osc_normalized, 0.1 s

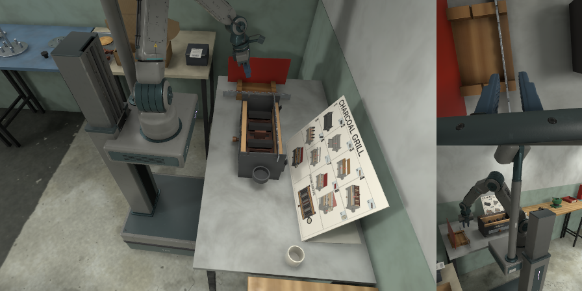R 384 329 156, 30 -1 -95, 0 -100 1, 24. Base. Camera 373 -680 857, -8 63 -77, 99 12 0

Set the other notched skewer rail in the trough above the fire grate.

[0.003, 0.006, -0.049, 0.000, 0.000, 0.000, 0.57, 0.000, 0.000, 0.000]
